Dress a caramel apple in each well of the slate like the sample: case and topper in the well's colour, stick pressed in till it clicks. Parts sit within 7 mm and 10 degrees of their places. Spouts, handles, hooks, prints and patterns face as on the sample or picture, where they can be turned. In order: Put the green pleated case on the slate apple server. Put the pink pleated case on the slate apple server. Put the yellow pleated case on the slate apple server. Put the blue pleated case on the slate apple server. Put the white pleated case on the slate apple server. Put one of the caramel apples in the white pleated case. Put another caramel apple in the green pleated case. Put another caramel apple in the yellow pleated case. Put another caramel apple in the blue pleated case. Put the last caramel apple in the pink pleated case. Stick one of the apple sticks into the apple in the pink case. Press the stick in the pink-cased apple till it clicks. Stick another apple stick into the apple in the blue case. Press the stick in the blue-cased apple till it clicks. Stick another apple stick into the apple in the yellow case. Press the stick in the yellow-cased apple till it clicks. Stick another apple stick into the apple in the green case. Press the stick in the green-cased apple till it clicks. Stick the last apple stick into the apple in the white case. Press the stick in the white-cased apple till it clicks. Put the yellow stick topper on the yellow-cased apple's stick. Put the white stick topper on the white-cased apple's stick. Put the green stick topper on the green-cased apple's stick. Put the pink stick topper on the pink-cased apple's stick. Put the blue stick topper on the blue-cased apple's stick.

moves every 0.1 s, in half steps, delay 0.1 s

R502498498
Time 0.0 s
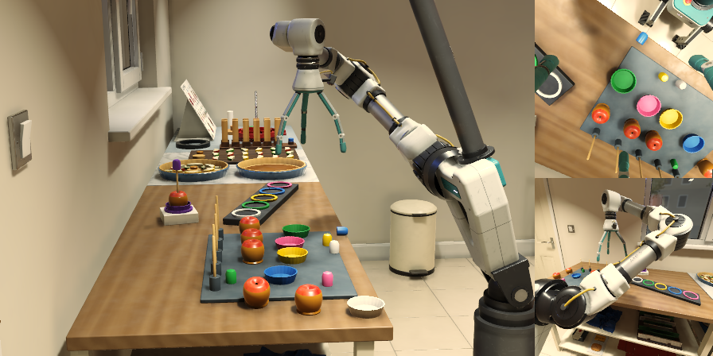C512 R526578713500600500508500400175t500404700i583548700m417548700e566541784

hold
R502500498
Re500500504
Re505494506
Re507490505
Re507486507
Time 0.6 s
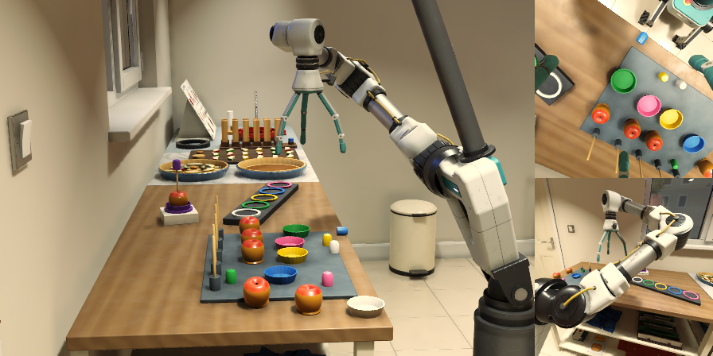C512 R526578713500600500508500400175t500404700i583548700m417548700e567540784

Re509484507
R502500498e511480507
Re511476507
Re513474507
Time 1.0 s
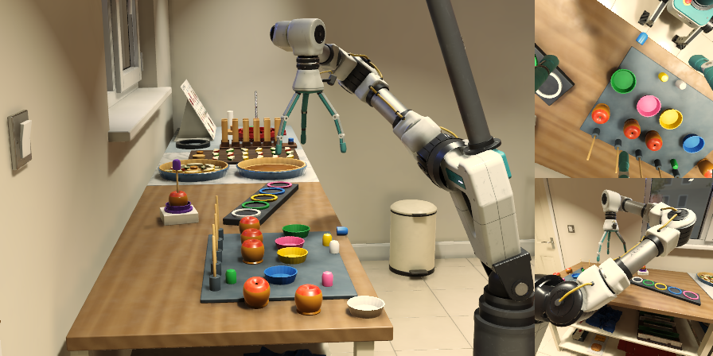C512 R526579713500600500508500400175t500404700i583548700m417548700e569536785

Re513470509
R502500498e515468509
Re515464509
Re517462506
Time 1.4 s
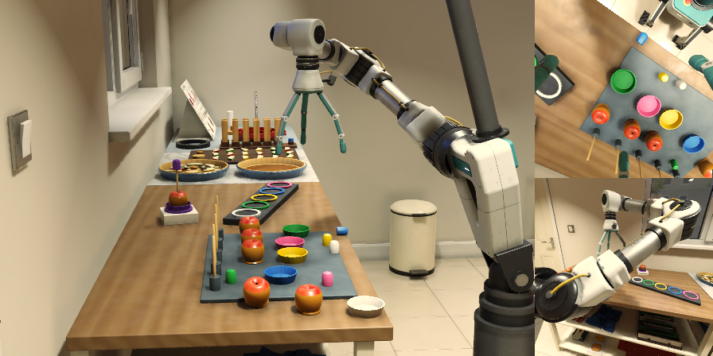C512 R526579713500600500508500400175t500404700i583548700m417548700e571530785

Re515464507
Re513464507
Re513462507
Re513460507
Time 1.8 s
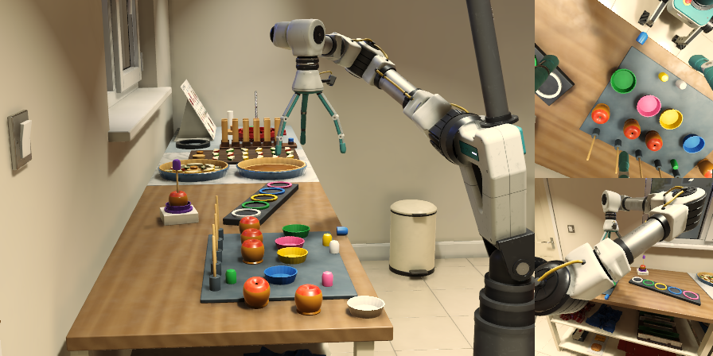C512 R526579713500600500508500400175t500404700i583548700m417548700e573524786

R504498498e513458505
Re513458505
Re511460505
Re511458505
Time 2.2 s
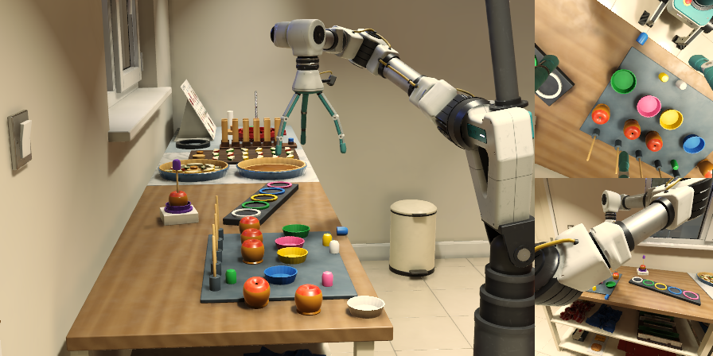C512 R526579713500600500508500400175t500404700i583548700m417548700e575516786

Re508458503
Re508458503
Re506460503
Re506460503
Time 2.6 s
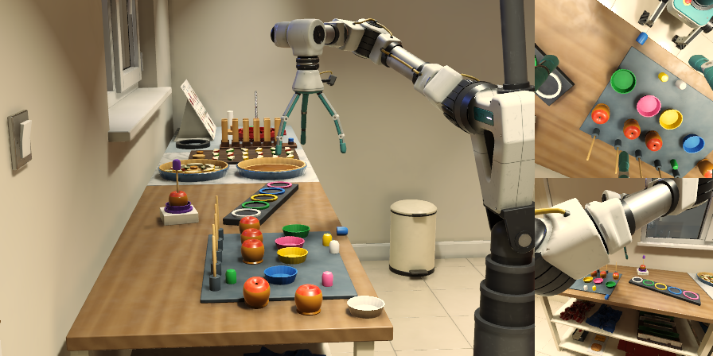C512 R526579713500600500508500400175t500404700i583548700m417548700e576509786

R502496498e504460504
Re504460502
Re504466502
Re502472502
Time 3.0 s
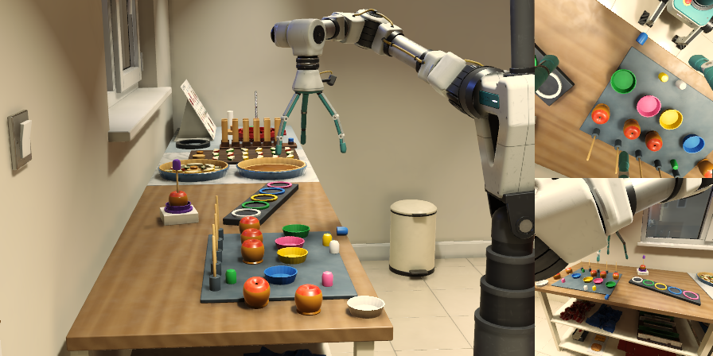C512 R526579713500600500508500400175t500404700i583548700m417548700e577502786

Re502478504
Re502480504
R504494498e502484504
Re502488504
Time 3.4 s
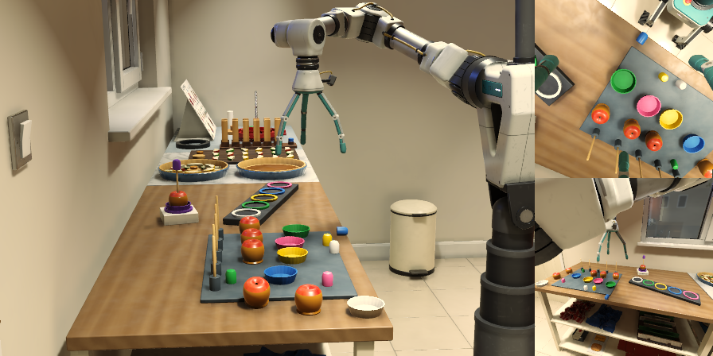C512 R526579713500600500508500400175t500404700i583548700m417548700e577498785

Re502492504
hold
hold
hold
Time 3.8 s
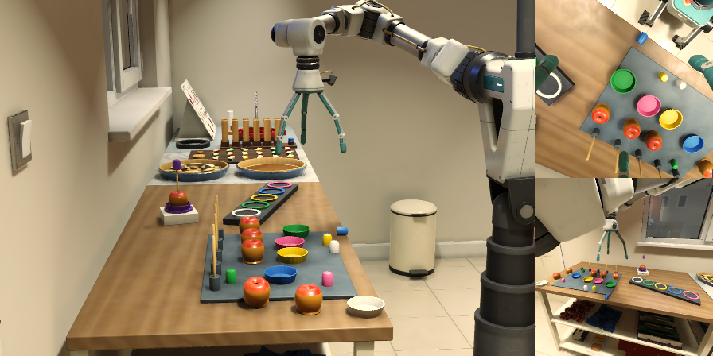C512 R526578713500600500508500400175t500404700i583548700m417548700e577497785

hold
B504503499
B514511495
B527521491
B537529487
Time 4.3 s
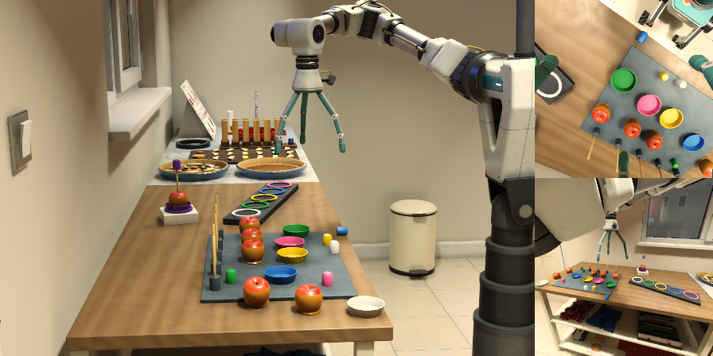C512 R524578712500600499507499400175t500404700i583548700m417548700e573497781

B541532486
B539530487
B531523490
B518512494
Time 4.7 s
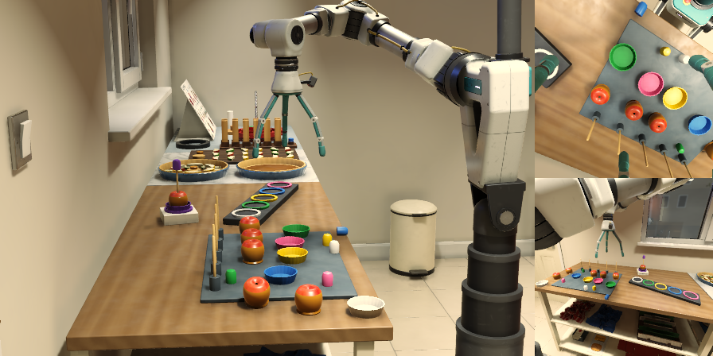C512 R509578700500600500504500400175t500404700i583548700m417548700e562496770

hold
hold
hold
hold
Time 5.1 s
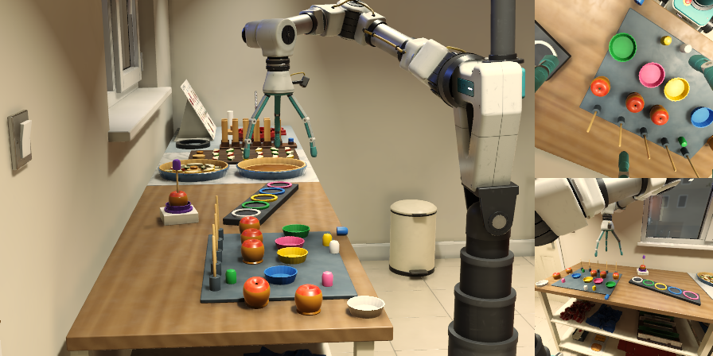C512 R508578701500600500503500400175t500404700i583548700m417548700e562497772

hold
hold
hold
hold
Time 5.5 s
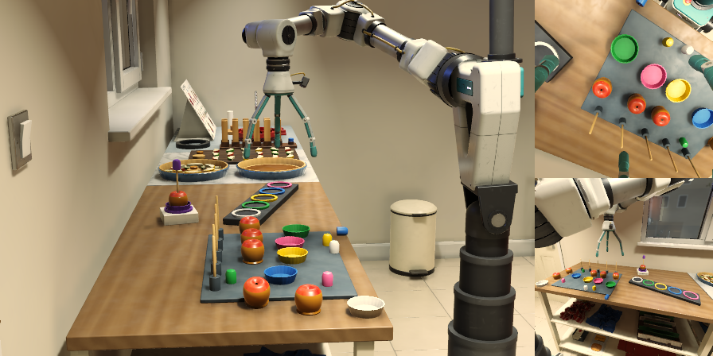C512 R507578701500600500503500400175t500404700i583548700m417548700e561497770

hold
hold
R515498507500494500500t500503500i498499500m502499500
R525504514500486500500t500508500i493496500m507496500
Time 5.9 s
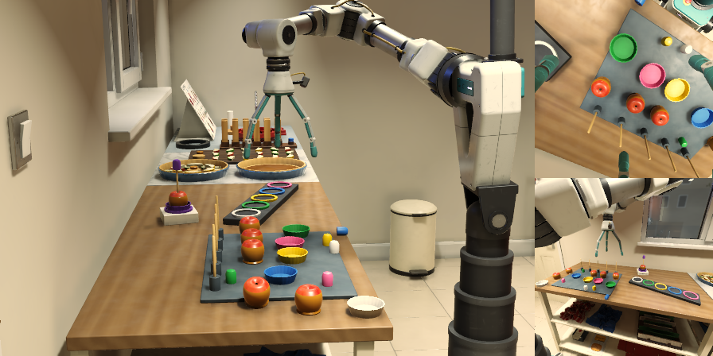C512 R507578700500600500503500400175t500404700i583548700m417548700e561497771

R542520522500476500500t500512500i490494500m510494500
R551542527500466500500t500511500i490495500m510495500
R545570526500458500500t500511500i491495500m509495500
R534592519500454500500t500511500i491495500m509495500
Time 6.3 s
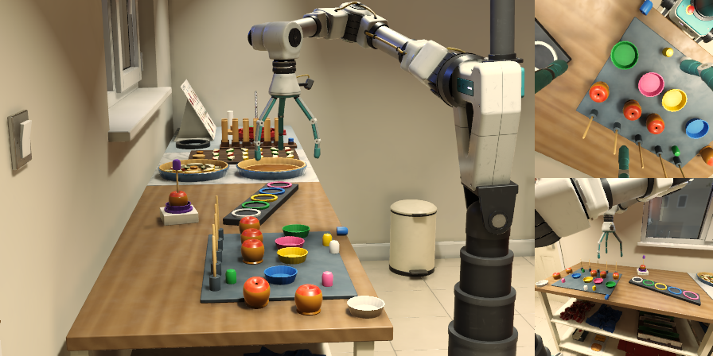C512 R513582704500600500516500401150t500419700i571541700m429541700e566501776

R523606512500452500500t500511500i491494500m509494500e502546520
R517612506500450500500t500511500i491494500m509494500e493548513
R515612505500450500500t500511500i491494500m510494500e489560511
R512614503500450502500t500511500i490495500m510495500e487566509
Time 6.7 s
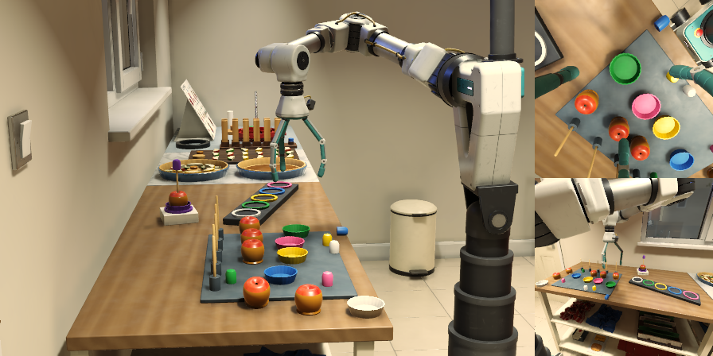C512 R516599706500600500541500409121t500434700i559533700m441533700e565509778

R510610503500452502500t500511500i490495500m510495500e487566507
R506602499500454502500t500510500i490495500m510495500e486550503
R506582497500462502500t500503500i496498500m504497500e488542501
R504562498500472500500t500506499i493496499m507495499e490528499
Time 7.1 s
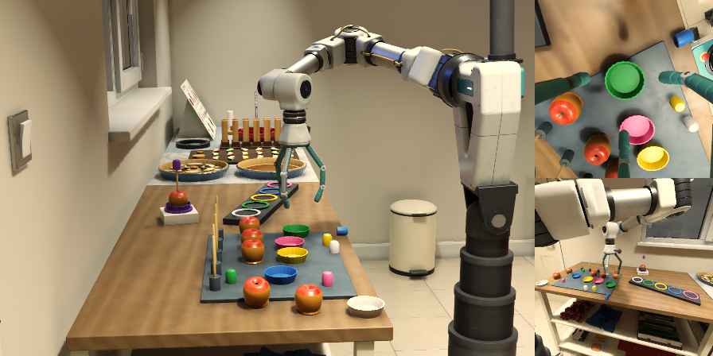C512 R518616707500600500563500422093t500448700i546527700m454527700e562517779

R504536498500484500500t500500499i500499500m500499500
Rt500505500i494496500m506497500
Rt500499500i501500500m499501500
R502500500
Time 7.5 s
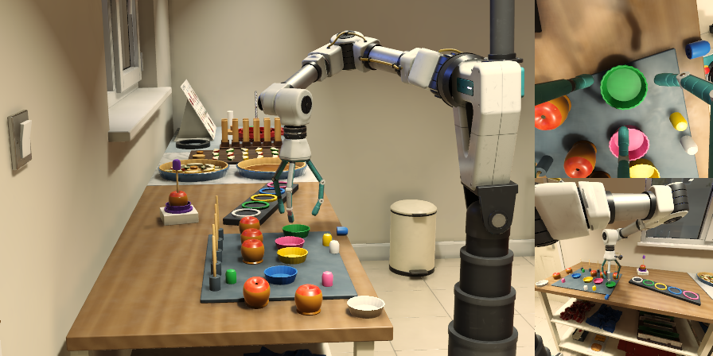C512 R518622707500600500570500429083t500452699i542524700m459524700e561519778

Rt500498500
hold
R502498498
hold
R502496496
R503496494
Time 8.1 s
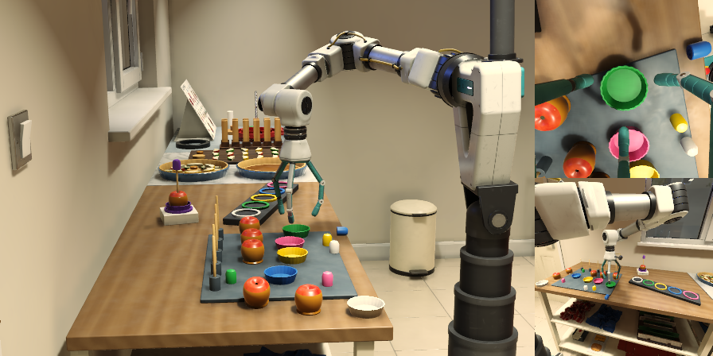C512 R518623707500600500570500429088t500450699i544525699m457525699e561519778

hold
R504496496
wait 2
R502510500
R502524500t500503500i497499500m503499500
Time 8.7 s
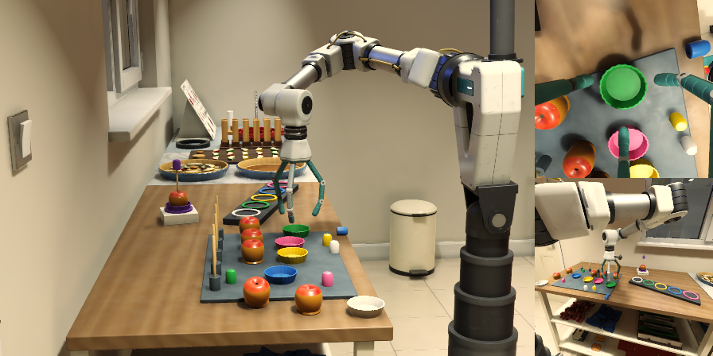C512 R518622707500600500570500429088t500450699i544525699m457525699e561519778

R502540500i496498500m504498500
R502546500t500506500i492496500m508495500
R502544498t500501500i499499500m501499500
R502538498t500500501
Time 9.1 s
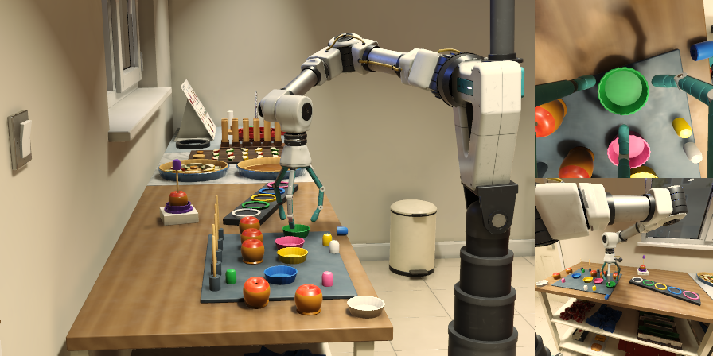C512 R518628707500600500570500429075t500455699i538522699m463522699e559522777

R502524498t500499500i502501500
Re502516504
hold
Rt500503500i498499500m502499500
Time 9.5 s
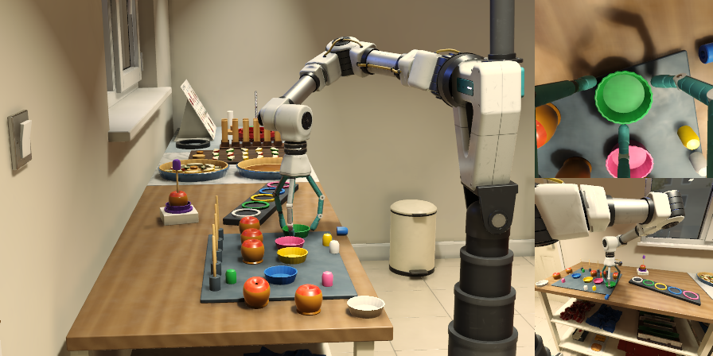C512 R518633707500600500570500429079t500454699i540523699m460523699e558524777

R502498498t500505500i496498500m504498500
Rt500505500i496498500
Rt500505500i496498500m504498500
Rt500505500i496498500m504498500
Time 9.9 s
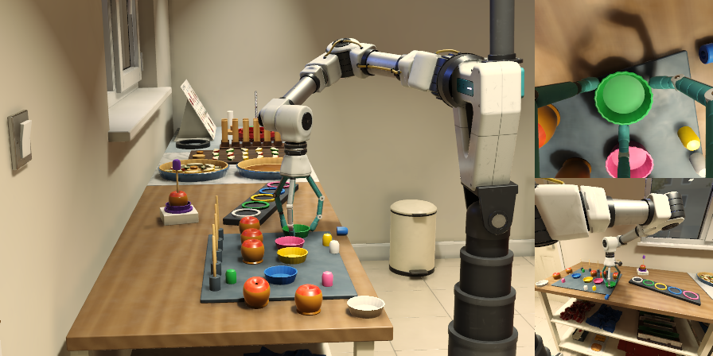C512 R518633707500600500570500429070t500459699i536521699m464521699e558524777

Rt500500501i500500501m500500501
Rt500503499i495497499m505497499
Rt500505499i492495499m508495499
Rt500507499
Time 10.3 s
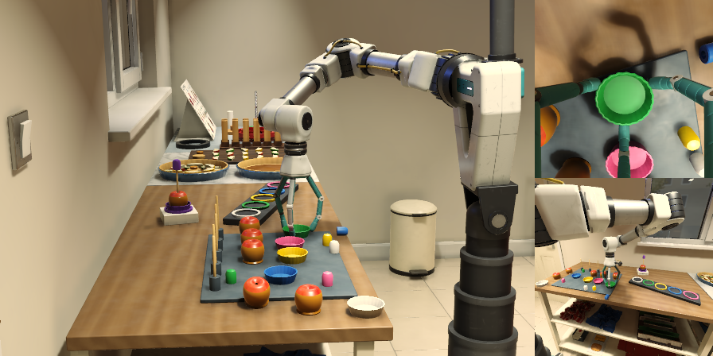C512 R518633707500600500570500429068t500461699i535520699m465521699e558524777

hold
hold
R502480498t500505499
R500462502
R494438519
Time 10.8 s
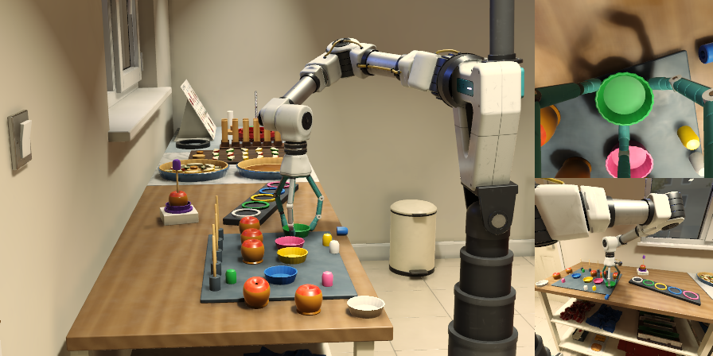C512 R518631707500600500570500429067t500462699i535520700m465520700e559524778

R484424542
R473426573
R462436600
R455450617e566502542
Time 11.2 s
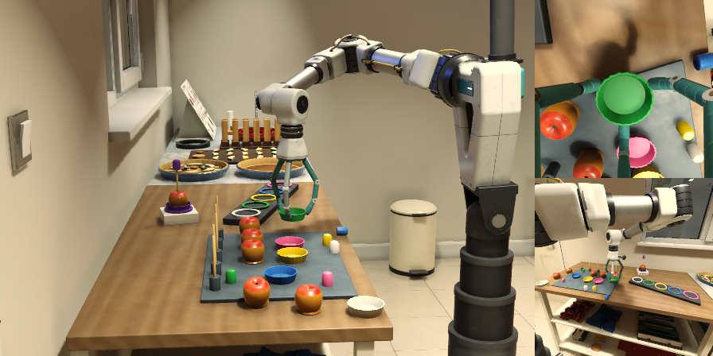C512 R514620716500600500570500429067t500462699i535520700m465520700e567522783

R452460625e562502536
R450472627
R448480630
R448488630
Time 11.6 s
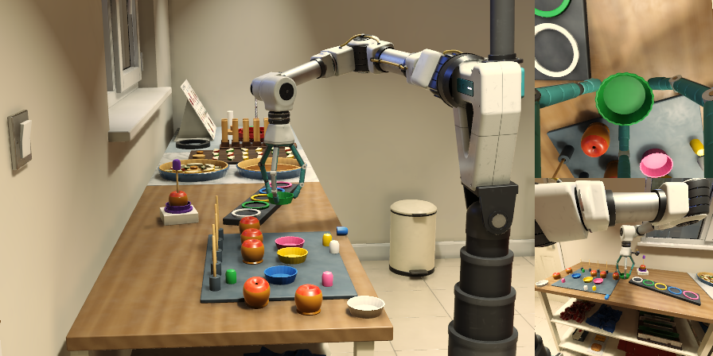C512 R506615736500600499570499429067t500462699i535520700m465520700e575522788

R449494632
R449500632
R448506630e506506503
R450512623
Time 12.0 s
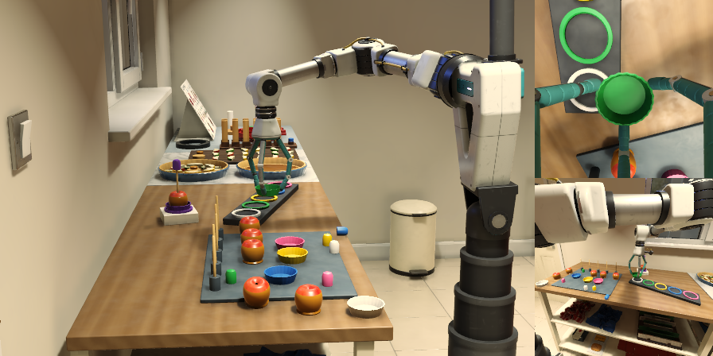C512 R497615757501600499570499429067t500462699i535520700m465520700e578525790

R457520613
R468524588
R480526558
R489518531
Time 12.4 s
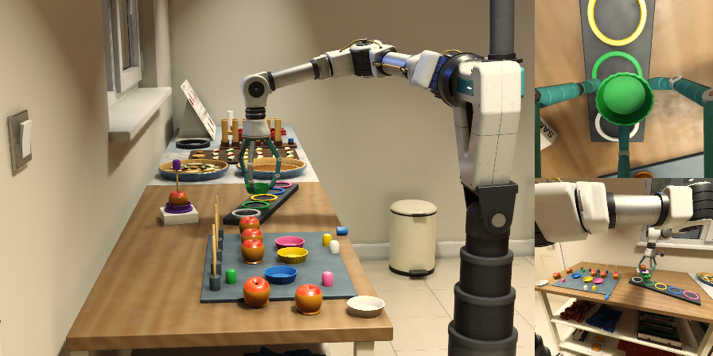C512 R491619772501600499570499429067t500462699i535520700m465520700e577526789

hold
hold
hold
hold
R504510498
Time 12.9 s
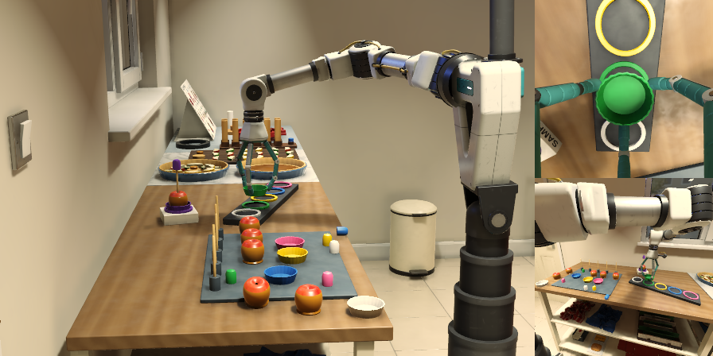C512 R490620774500600500570500429067t500462699i535520700m465520700e576526789

R502524498
R502538498
R502544498
R502540498
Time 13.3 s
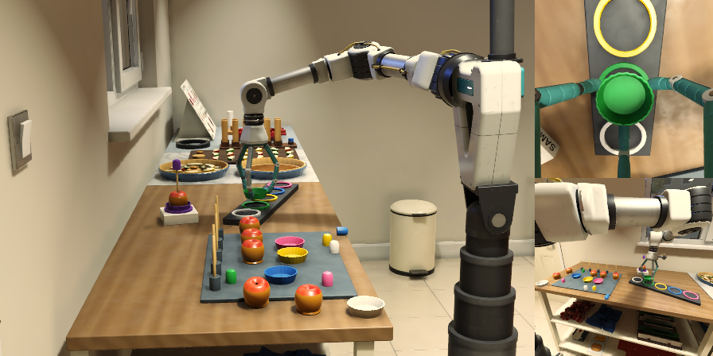C512 R490625774500600500570500429067t500462699i535520700m465520700e575528789

R504534498t500504500i494497499m506497499
Rt500501500i498499500m502499500
Rt500499500i501500500m499500500
Rt500499500i501501500m499501500
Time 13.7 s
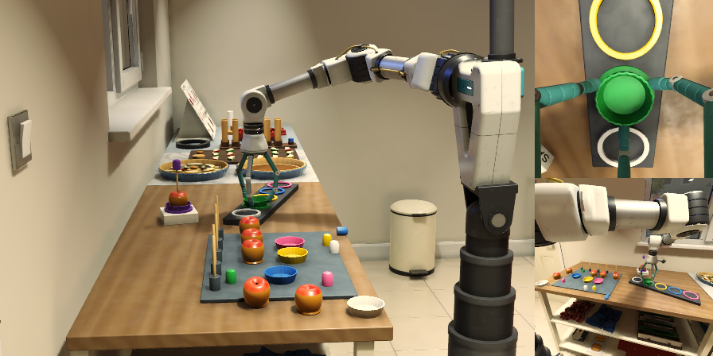C512 R490630774500600500570500429068t500461699i535521700m465521700e574529788

R502498498t500498500i502501500m498501500
Rt500498500i502501500m498501500
Rt500494500i505503500m495503500
Rt500494500i504502500
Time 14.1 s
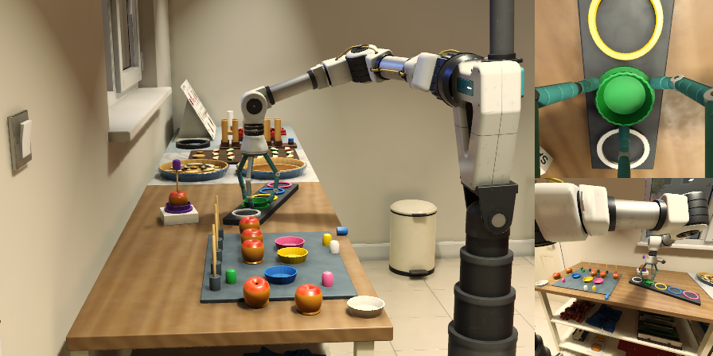C512 R490630774500600500570500429073t500458699i537522700m463522700e574529788

Rm497501500
hold
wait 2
R502478498500498500500t500497500i503502500m497502500
R503460494500496500500
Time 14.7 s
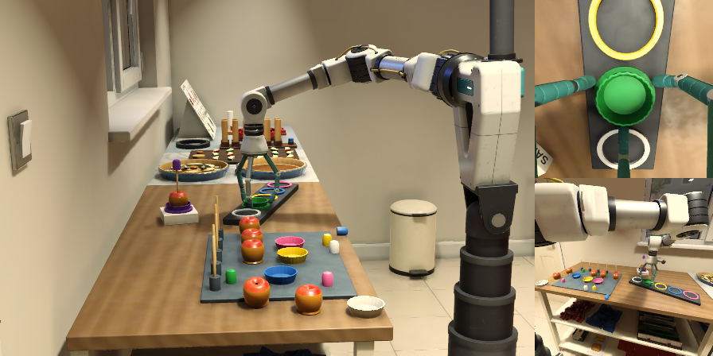C512 R490630774500600500570500429082t500453699i541524700m459524700e574529788

R508442475500484500500m498501500
R515434450500470500500t500499500
R520442420500460500500e506480501
R524452395500454500500e498480496
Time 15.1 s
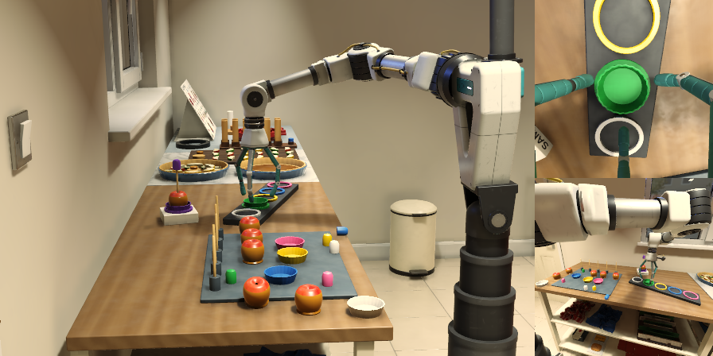C512 R491622770500600500577500436088t500450699i543525700m456525700e576527789

R529466383500450500500e489482491
R530474374500448500500
R532482374500448500500
R532486372500448500500
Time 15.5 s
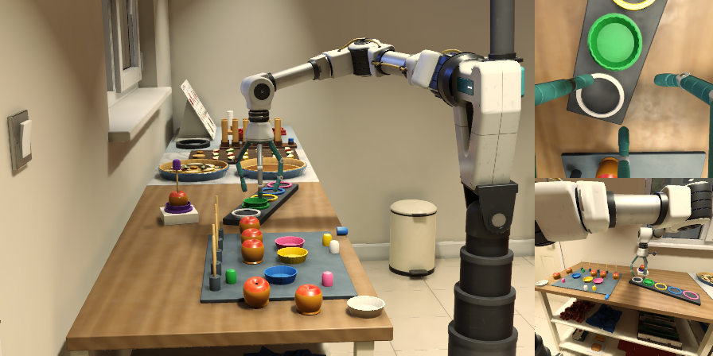C512 R495617752500600500591500458088t500450699i543525700m456525700e574524788

R534490372500450500500
R533494370500450500500e459486474
R534496372500450498500
R531496370500448498500
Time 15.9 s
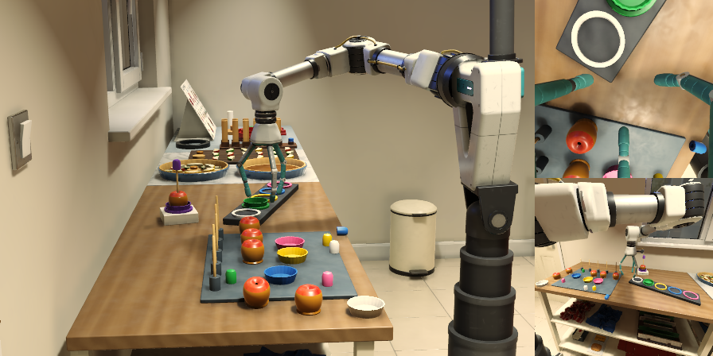C512 R500616733500600500599501484088t500450699i543525700m456525700e568521784

R532498372498448498500
R532498372498448500500
R532498372498450500500e441488450
R534500372500450500500
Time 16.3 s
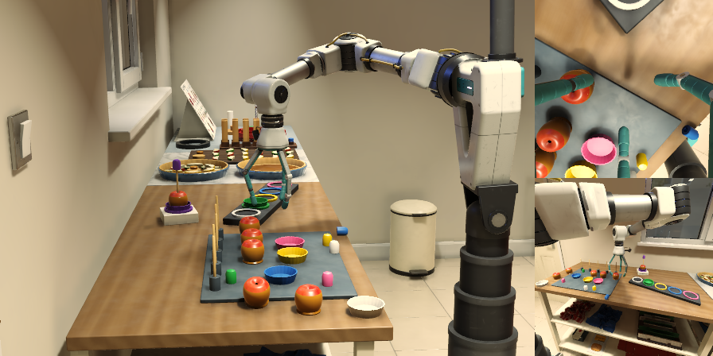C512 R504616713500600500599500512088t500450699i543525700m456525700e559520777

R533504370500450500500
R534512372500450500500
R530518378498450500500
R527522389498454500500e443506435
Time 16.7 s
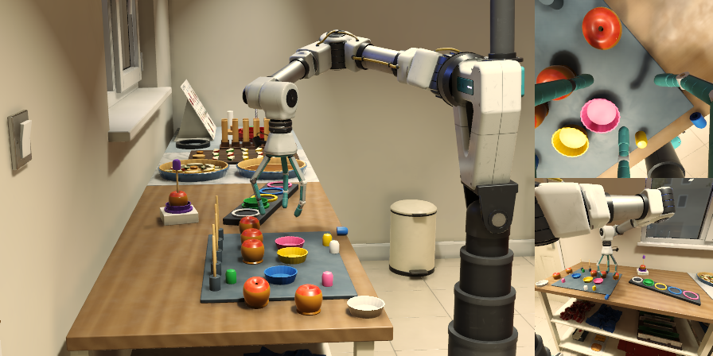C512 R509617693500600501592500538088t500450699i543525700m456525700e548518766

R522526413498462500500e455506446
R516528442500472500500e468508459
R509520469500482500500e484510481
R507512485
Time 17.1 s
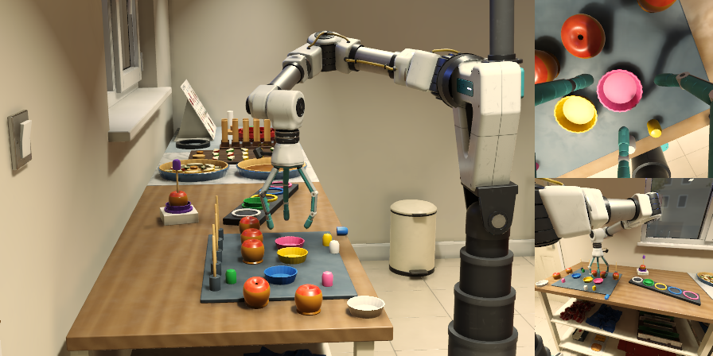C512 R512622680500600500583500556088t500450699i543525700m456525700e541519758

hold
hold
hold
R504510500
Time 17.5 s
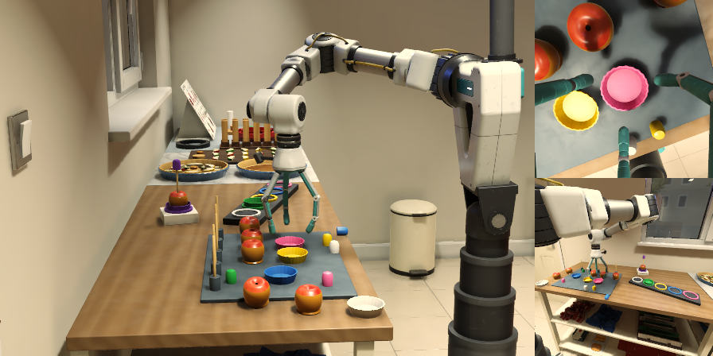C512 R513623679500600500581500559088t500450699i543525700m456525700e541519757

R504524500t500503500i498498500m502499500
R506538499i497498500m504498500
R504546500t500506500i492495499m508496499
R504542498t500501500i499500500m501500500
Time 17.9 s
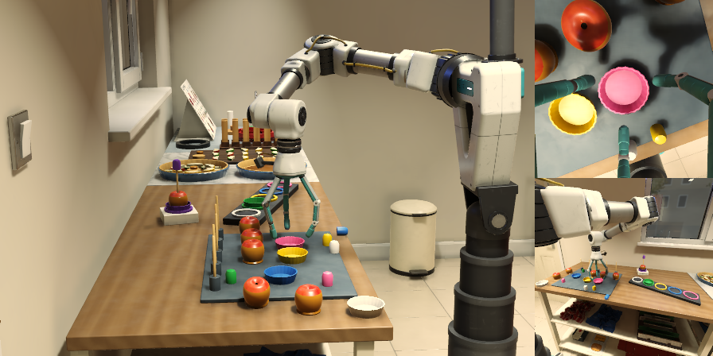C512 R513628680500600500581500558078t500454699i539523699m461523699e540522757

R504536498t500501500i501500500m499500500
R502524498t500499500i502501500
R502512498
hold
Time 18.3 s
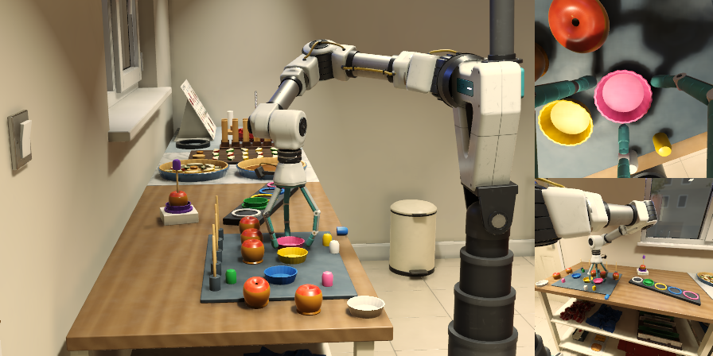C512 R513633680500600500581500558079t500454699i540523699m460523699e539525756

Rt500503500i498499500m503499500
Rt500505500i496498500m504498500
Rt500505500i496498500m504498500
Rt500505500i496498500m504498500
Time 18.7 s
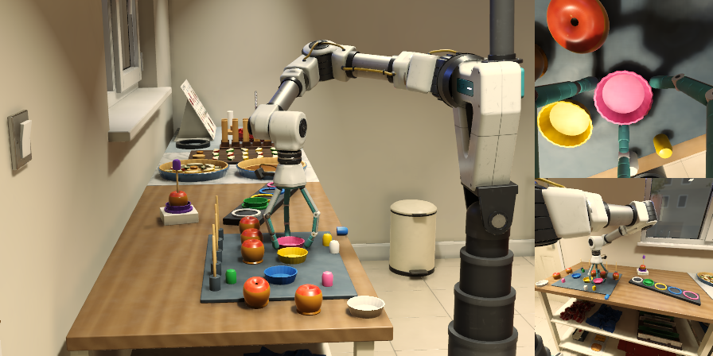C512 R513633680500600500581500558071t500459699i537521699m464521699e539525756

Rt500505500i496498500m504498500
Rt500500501i496498500m504497500
Rt500503499i496497499m504497499
Rt500506499i493496499m507496499
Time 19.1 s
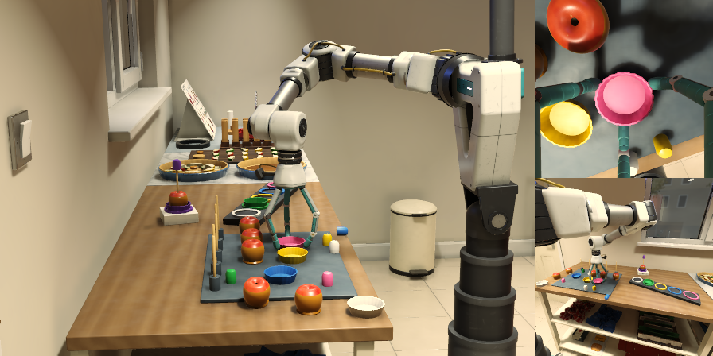C512 R513633680500600500581500558067t500460700i535520699m465520700e539525756

hold
hold
hold
R502478500i494496499m507496499
R502458504
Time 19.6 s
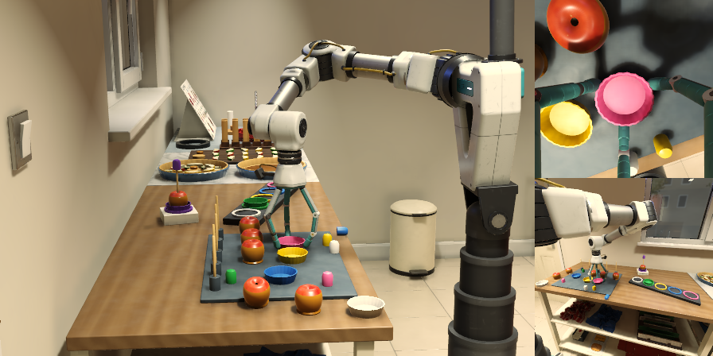C512 R513633680500600500581500558066t500462699i535520699m466520699e539525757

R501434526
R501420554
R501424590e572470581
R502438618
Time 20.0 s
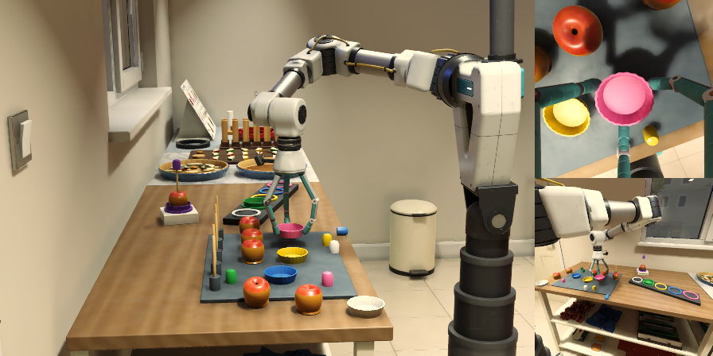C512 R513622686500600500581500558066t500462699i535520699m466520699e546520764

R501452635
R500460643
R500466645
R500470647e608512578
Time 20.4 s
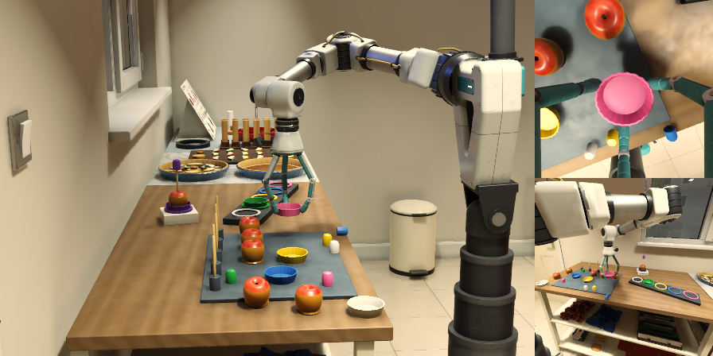C512 R512615708500600500581500558066t500462699i535520699m466520699e561520779

R500478647e608520572
R501484649e605522562
R501488649e600528555
R501492649e593526545
